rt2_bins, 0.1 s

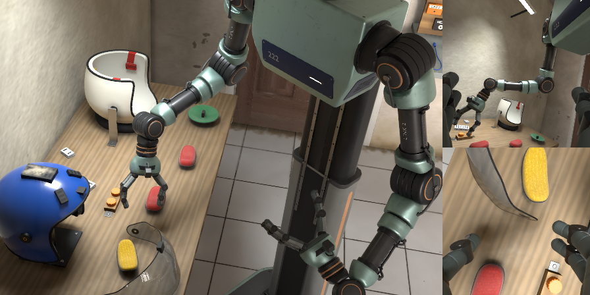R 383 -281 123, 28 24 -93, 86 -49 13, 84, tips 0 -51 145, 12 50 147, -12 50 147. L 253 156 345, -3 -88 47, -97 14 21, 126, tips 0 75 145, 12 -74 147, -12 -74 147. Base. Camera 1108 736 1321, -56 -55 -62, -74 67 7

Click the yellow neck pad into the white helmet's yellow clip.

0 138 140 136 125 135 144 85 128 128 128 128 128 128 128 128 128 128 128 128 128 128 128 0 128 128 128 128 128 128 128 128 128 128 128 128
